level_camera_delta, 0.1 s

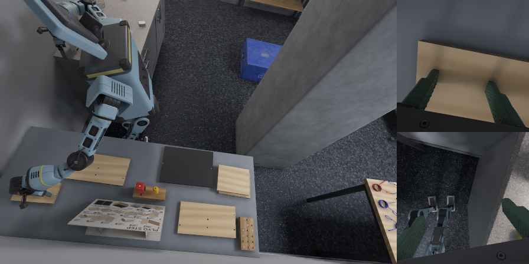R -749 970 1073, -8 100 -3, -36 0 93, 110. L -724 1268 212, 0 100 -2, -100 0 9, 70. Base. Camera 2058, 13 87 48, 99 -15 0

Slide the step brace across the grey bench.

R498500498 L488515540501501499501
